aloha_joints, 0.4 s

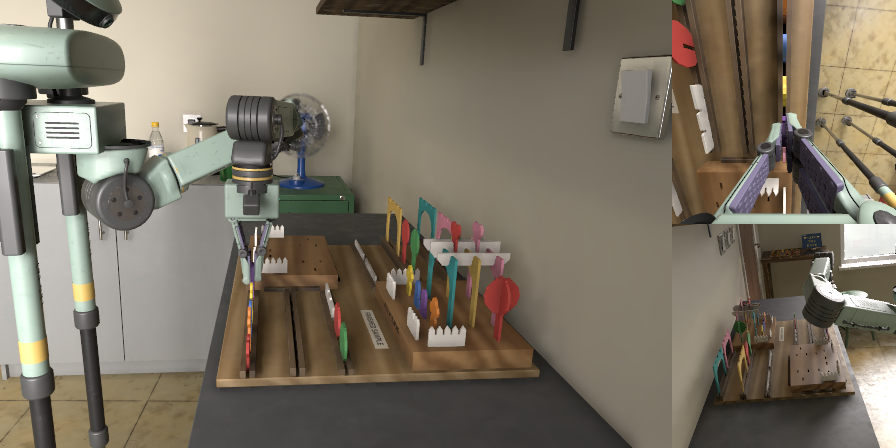R joints -31 109 69 128 62 94 -12, 485 -215 84, 0 0 -100, -100 1 0, 3. Torso joints 601. Base. Camera 501 -1075 386, 13 96 -25, 99 -13 3
[-0.533, 1.906, 1.200, 2.239, 1.077, 1.633, -0.202, 0.03, 0.601, 0.000, 0.000, 0.000]

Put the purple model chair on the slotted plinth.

[-0.746, 1.873, 1.025, 2.248, 0.979, 1.772, -0.065, 0.00, 0.601, 0.000, 0.000, 0.000]
